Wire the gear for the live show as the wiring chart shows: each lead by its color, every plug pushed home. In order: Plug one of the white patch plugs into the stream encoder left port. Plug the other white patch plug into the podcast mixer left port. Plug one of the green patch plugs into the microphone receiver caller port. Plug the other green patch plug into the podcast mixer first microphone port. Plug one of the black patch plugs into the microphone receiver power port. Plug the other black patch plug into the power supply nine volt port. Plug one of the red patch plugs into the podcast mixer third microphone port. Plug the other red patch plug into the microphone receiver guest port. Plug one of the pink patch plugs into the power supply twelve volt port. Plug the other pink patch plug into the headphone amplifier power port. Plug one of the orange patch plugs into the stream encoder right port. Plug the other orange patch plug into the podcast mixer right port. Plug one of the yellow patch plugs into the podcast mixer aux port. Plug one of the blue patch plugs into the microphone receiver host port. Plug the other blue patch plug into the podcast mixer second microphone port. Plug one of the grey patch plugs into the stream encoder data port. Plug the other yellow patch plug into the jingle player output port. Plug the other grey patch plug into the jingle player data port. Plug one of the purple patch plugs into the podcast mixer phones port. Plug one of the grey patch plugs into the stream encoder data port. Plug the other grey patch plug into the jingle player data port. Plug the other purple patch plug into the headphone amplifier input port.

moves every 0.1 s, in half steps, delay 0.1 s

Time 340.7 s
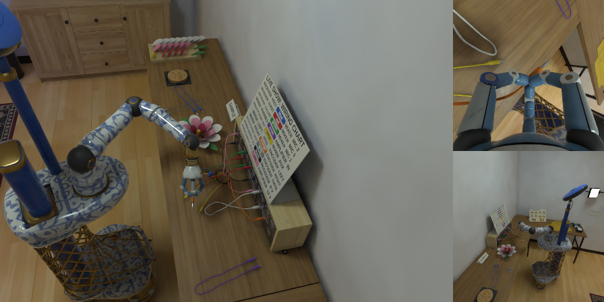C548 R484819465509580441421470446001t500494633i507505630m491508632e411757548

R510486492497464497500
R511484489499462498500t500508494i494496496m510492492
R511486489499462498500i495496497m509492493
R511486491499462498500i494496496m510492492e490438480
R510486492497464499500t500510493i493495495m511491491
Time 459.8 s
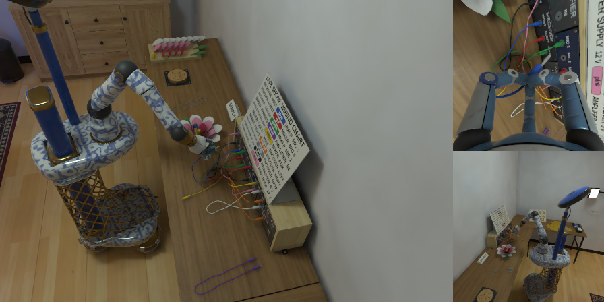C548 R501809524554579527574470439000t500492633i506504630m494507634e414707539

R548532486498538496500
R560538494499530498500e541532511
R571542505499522498500e551544513
R572542511
R565536514
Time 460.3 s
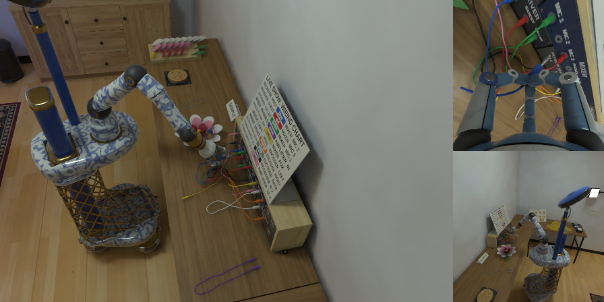C548 R518820522560579512555470422000t500492633i506504630m494507634e426716541

R554528514
R542522513
R525512507
Rt500510493i493496495m513489489
Rt500509494i495497496m511490490
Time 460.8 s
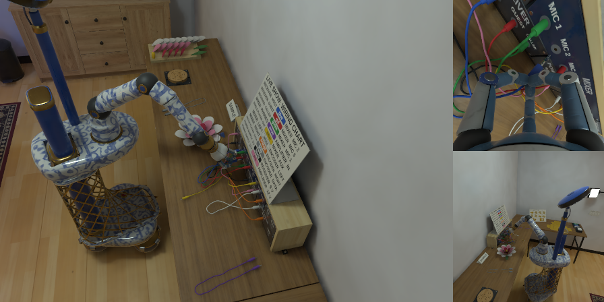C548 R527825524561579512555469422000t500492633i506504630m494507634e432723542

hold
hold
R503498501499502503500
R508498503
R510498504500502504500
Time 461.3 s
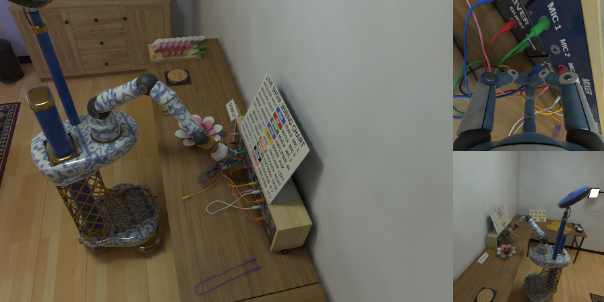C548 R528825524560579511554469422000t500492634i506504630m494507634e432723544

R510500502500502504500
R510498504498502505500
R510498504
R510498502499502503500
R509500501
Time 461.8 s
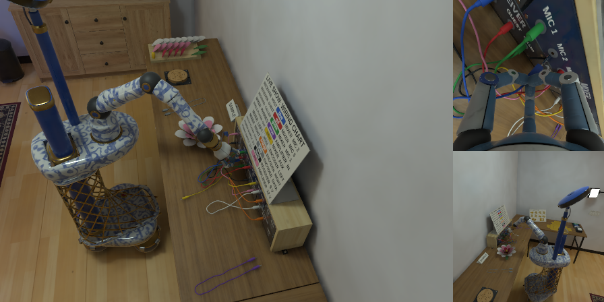C548 R530825525558581509554471421000t500492634i506504630m494507634e435726548

R507502501
R507502501
R506500500
R506500500
R507500501
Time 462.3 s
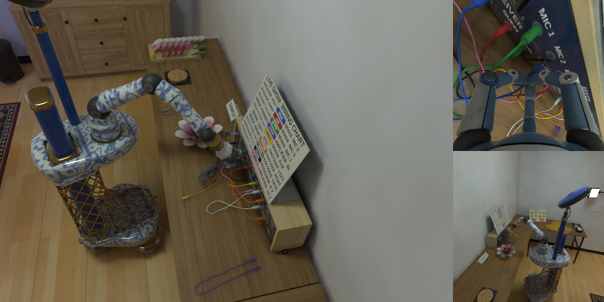C548 R532825525557582509554471421000t500492634i506504630m494507634e436727548

R508498503
hold
hold
hold
R503500501
R507500501502500499500
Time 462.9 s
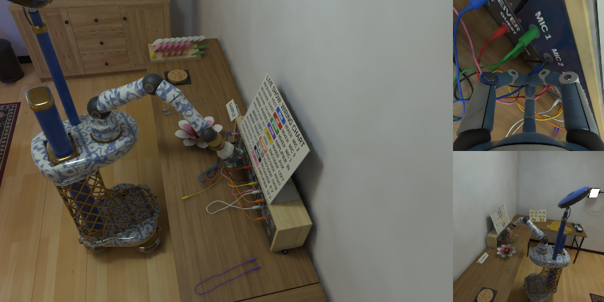C548 R533825525557581509554471421000t500492634i506504630m494507634e436728549

R510500502502498499500
R512500502
R512500502i494496495m512490489
R515500505t500511492i493496494m513489488
R518500506i491495493m514489486
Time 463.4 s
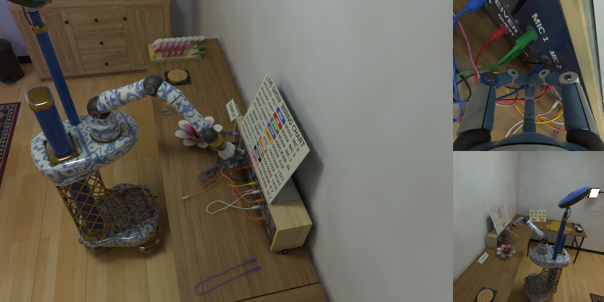C548 R536825526557581510554471421000t500492634i506504630m493507634e438730549

R515500505t500512491m515488486
R515498505
R516500506
R518500506
R518500506
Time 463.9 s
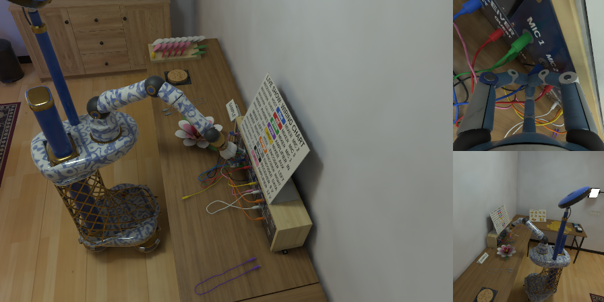C548 R537825526557581510554471421000t500492634i506503630m493507634e439732549

R516502506
R515502505
R515502505
R513502505
R512502504
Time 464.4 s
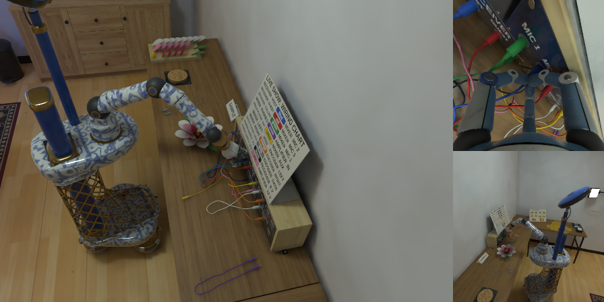C548 R540825527557581510554471421000t500492634i506503630m493507634e440733550

hold
hold
R505502502t500509494i494497496m512490490
R501502502t500492506i509505508m495500503
Rt500471513i528516516m474512512
R498500501t500467512i535521516m466517511
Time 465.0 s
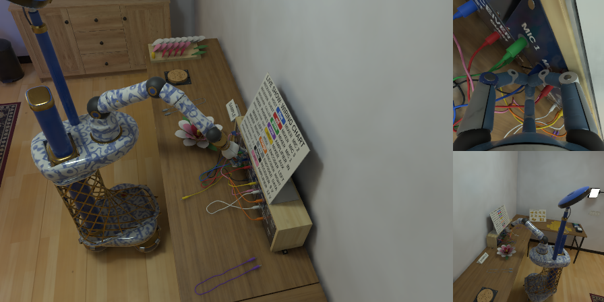C548 R539825527558581510554471421004t500489636i507504631m492507636e439732550

R486496497t500471506i540524515m469517508
R471488493t500483501i532519506m484509502
R448468489499500503500t500489499i529517502m491505501
R427458485t500495498i521512499m496502500
R409454486500494504500t500498500i504502499m499500500
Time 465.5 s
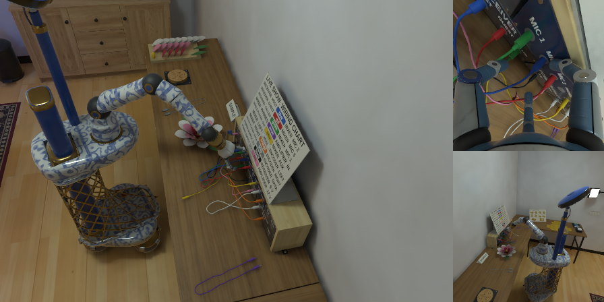C548 R531821525558581509554471421087t500452646i550529647m457525647e432722548

R407456496500488504500t500500501i492495500m501499500
R425468517500476504500t500501501i489493500m502499500
R448484537499466503500i491495500
R466494547501462502500
R472498551501462502500i498499500
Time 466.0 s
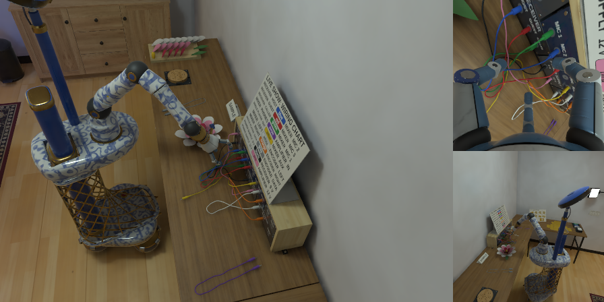C548 R512813529554582519568471433081t500452646i543525646m458524647e421710545

R474498552501460502500
R475500549501460502500
R476500551500460500500
R475498549500462500500
R475498549501462502500
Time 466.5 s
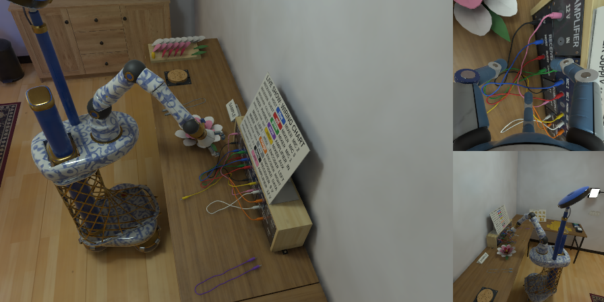C548 R505812543544582536587471461080t500452646i542524647m458524647e419709545

R475500549501462502500
R475500549501462502500
R476500551500462500500
R475500549500462500500
R475502549501462502500
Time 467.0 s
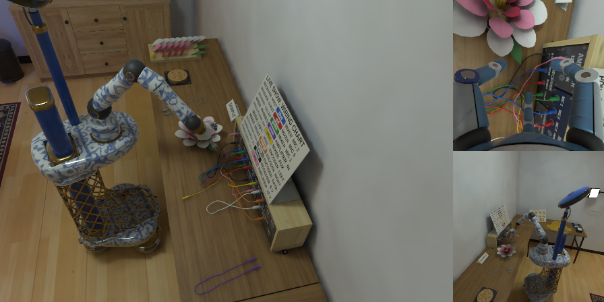C548 R499812556529583548595471493080t500452646i542524647m458524647e420710546

R475502549501462502500
R475502549500462500500
R475502549500462500500
R475502549501462502500
R477502549501462502500
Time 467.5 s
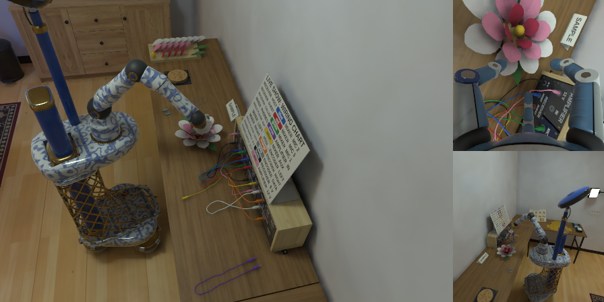C548 R491813570510583555592472526080t500452646i542524647m458524647e422711549

R477502549500462500500e513508521
R475504549500460500500e515508524
R475504549500462500500
R475504549501462502500
R475504549500462500500
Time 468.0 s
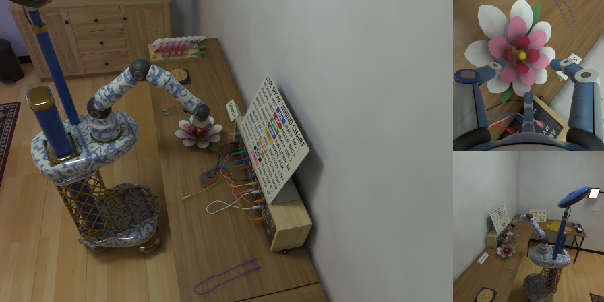C548 R485814582491583555578472556080t500452646i542524647m458524647e426713554

R475506549500462500500
R475506549500462500500
R477506549500462500500
R475506549501462502500
R475508549501462502500
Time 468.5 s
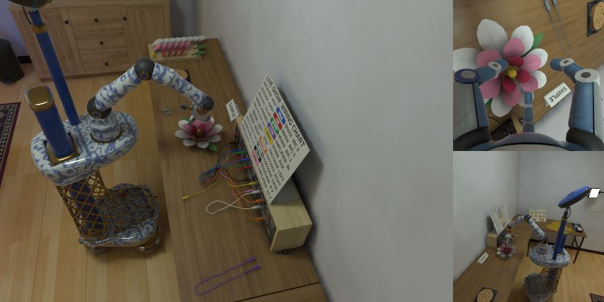C548 R478815595472583549554472579080t500452646i542524647m458524647e429717560

R477508549500462500500
R475508549500462500500
R476508547500464500500
R477508549500464500500
R475508549500464500500
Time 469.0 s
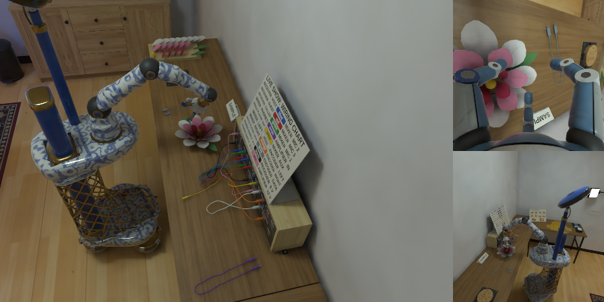C548 R471818608457583537524472593080t500452646i542524647m458524647e432721568

R475510549500462500500
R476510547500462500500
R476512547500462500500
R475512549500462500500
R475512549500462500500
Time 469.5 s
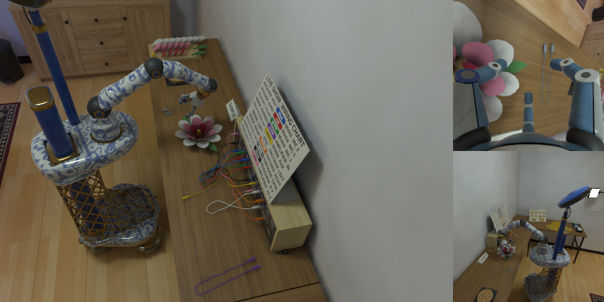C548 R463821621446582518488472595080t500452646i542524647m458524647e434727579

R475512549500462500500
R475510549500464500500
R475512549500462500500
R477512549499462498500
R477512549499462498500
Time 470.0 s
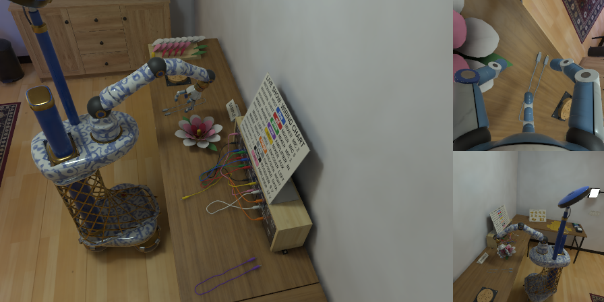C548 R458824632443582500459472587080t500452646i542524647m458524647e434735591

R476512547500464500500
R477514549500464500500
R477514549500462500500
R475514549500462500500
R473516548500462500500
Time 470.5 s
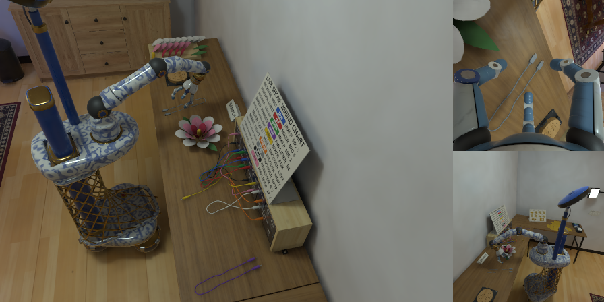C548 R452827644447582481432472568080t500452646i542524647m458524647e431745605

R473520544500464500500
R466538527500470500500
R462554507500480500500
R467550494502490499500
R478538490
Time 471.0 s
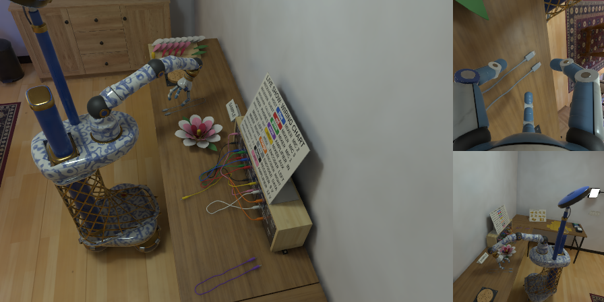C548 R443837651453582468417472548080t500452646i542524647m458524647e427751612

R488520492
hold
hold
hold
R494498492495502498500
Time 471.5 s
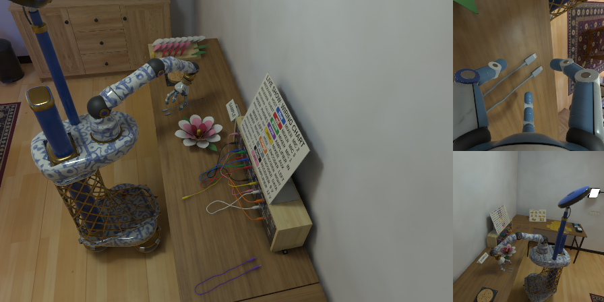C548 R441840650454583468417472548080t500452646i542524647m458524647e427750612

R483498481491504493500
R472498469487504490500
R464498461483506490500
R463504459482506488500
R468510466483506490500
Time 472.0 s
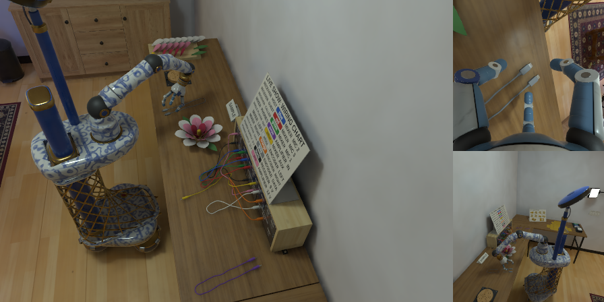C548 R435840643458582461417483553080t500452646i542524647m458524647e423741612

R480518478489504494500e485494511
R492522492
R499516498
hold
hold
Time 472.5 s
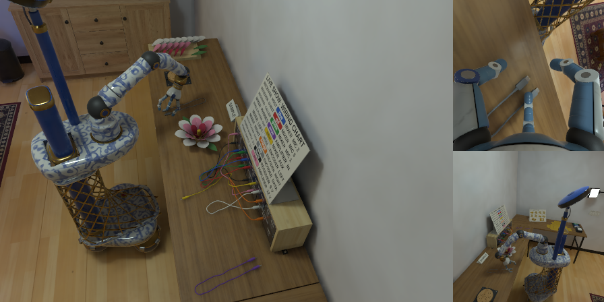C548 R432844639460581457418490556080t500452646i542524647m458524647e422741613

hold
R500502500
R500506500
R500510500
R500512500
R500512500
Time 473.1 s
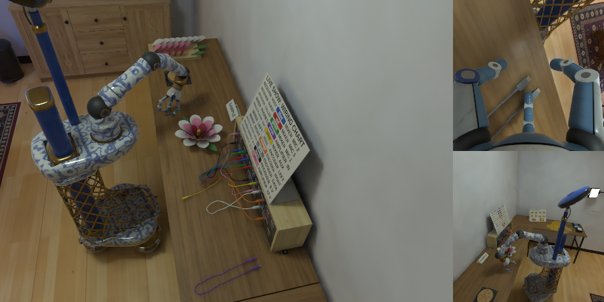C548 R432846639460581457418490556080t500452646i542524647m458524647e422743614

R500510500
R500510500
R500512500
R500498500
Rm496502500
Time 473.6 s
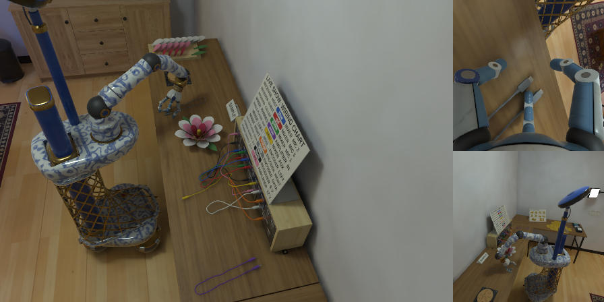C548 R432848639460581457418490556077t500452646i542524647m462523646e423744614

hold
hold
hold
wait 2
R490498508
R483498520
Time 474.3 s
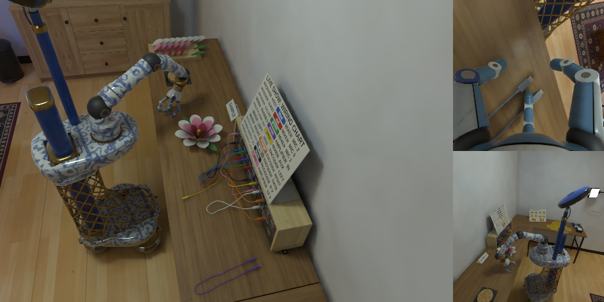C548 R432847639460581457418490556080t500452646i542524647m458524646e422744614

R479498528
R482500529
R483500527
R484500524
R491500515m500500501
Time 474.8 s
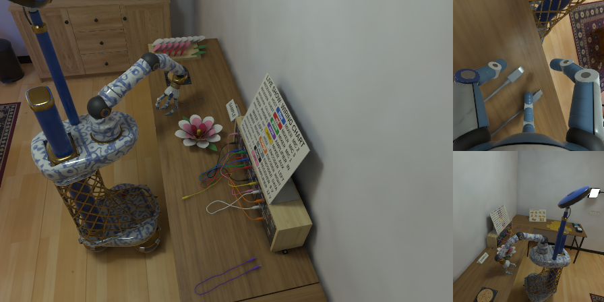C548 R427847646460581457418490556080t500452646i542524647m459524646e420746618

hold
hold
R508496494503500503500t500503500i498499500m502498500
R517492493509500507500t500508495i493496495m507496494
R520490491512500508500t500512491i490494491m510494489
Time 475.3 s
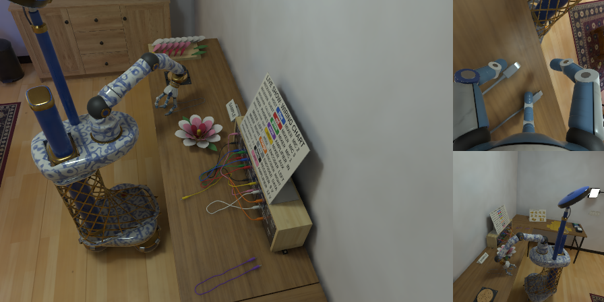C548 R427847647459581458418488556077t500453646i541524646m460523647e421745616

R518490492512500508500t500512489i489494488m511494487
R517496493511500506500t500512491i489494491m510494491
R517502493511500506500t500508495i490494495m510494496
R513504495509500505500i491495498m508495499
R511504495509500505500t500502499
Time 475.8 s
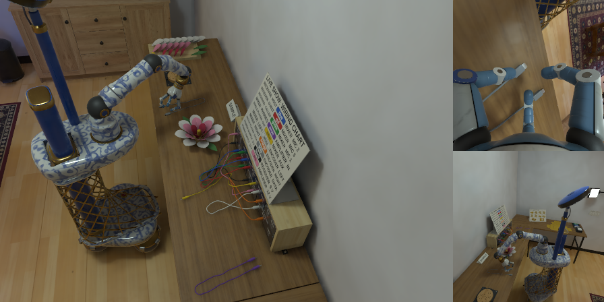C548 R432846645454582467419477554039t500472633i524514633m477513633e425744611

R509508496506500504500t500503499
R509510496505500502500t500506500
R506512498t500501499i496497498m504498498
R504512498503500501500t500501500i499500500m501500500
R502514499t500501499i497498498m503499498
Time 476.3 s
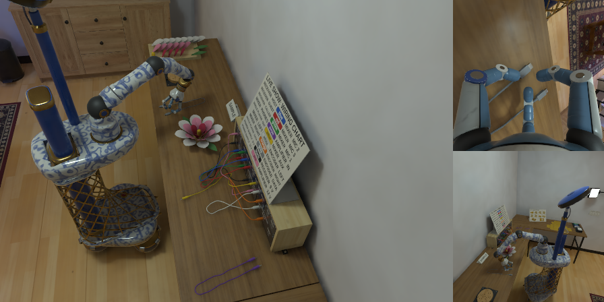C548 R433848644452583470420472553028t500476632i518510632m482510632e428746610

R500514500t500506498i494497497m506497497
R500514500t500502501i502501501m499501501
R500512500t500500501i503502502
R500508500m496502502
hold
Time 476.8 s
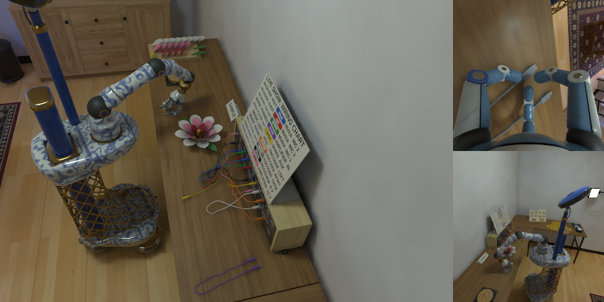C548 R434852644452583471420472553026t500478632i518511632m482511632e428749610

hold
hold
R500502500
R500506500
R500508500
R499508498
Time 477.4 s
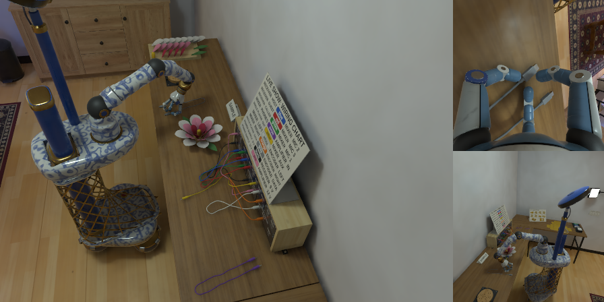C548 R434853644452583471420472553027t500478632i519511633m481511633e428750610

R499508498
R500510500
R501510502
R500500500
hold
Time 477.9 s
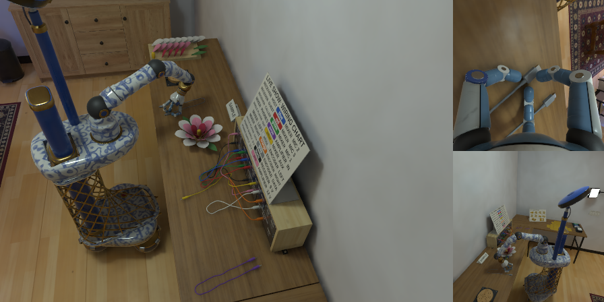C548 R434854644452583471420472553027t500478632i519511633m482511632e428750611

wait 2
Rt500499501
hold
Rt500502501i498499500m502499500
R501502502t500505500i496497500m504498500
R500506500t500505500i496497500m504497500
R498508501t500505500i496497500m504497500
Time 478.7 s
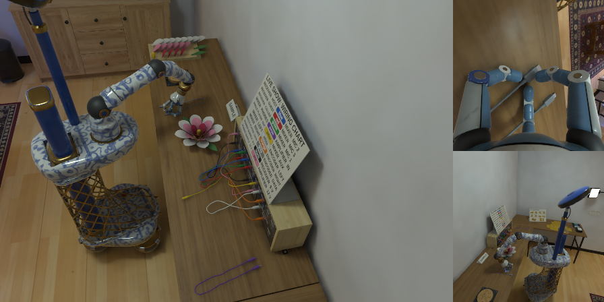C548 R434855644452583471420472553020t500482633i516509633m484509633e429751611

R498508501t500504500i495497500m504497500
Rt500504500m504497500
R497508499t500504500i495497500m504497500
R497508499t500504500i495497500m504497500
R497508499t500504500i495497499m504497500
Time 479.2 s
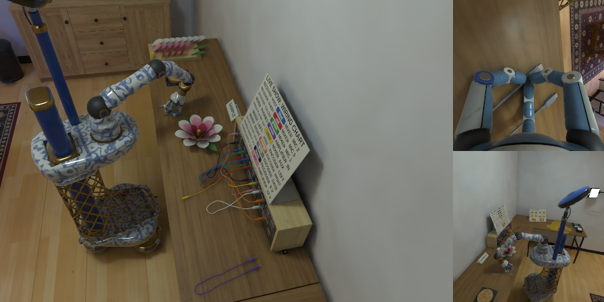C548 R434855644452583471420473553006t500488632i509505633m491506632e429751611

R496508500t500504500i499500499m499499500
Rt500503498i494497496m504497497
hold
hold
R497504499t500503498m504496497
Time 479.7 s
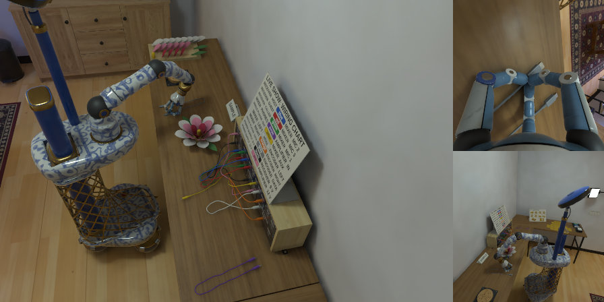C548 R434855644452583471420472553002t500489632i506503630m492506632e429751611

R497500499i497498499m505496497
R497492499t500504497i496498499m506495496
R497482499t500505496i496498498m507495495
R499474498t500506496i495498497m507494494
R500468500i494497496m508494494
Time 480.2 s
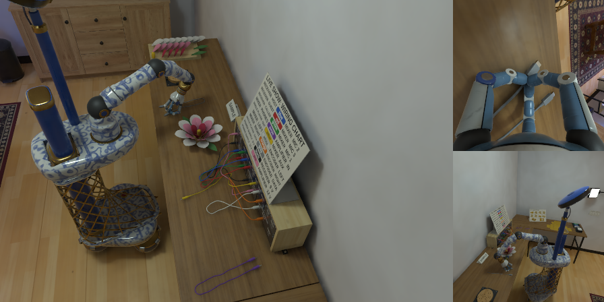C548 R434852644452583471420472553001t500489632i505503631m492506633e428749610

R500460500t500507496i493496495m509494493
R499450498
R499442498
R500436500
R500440500
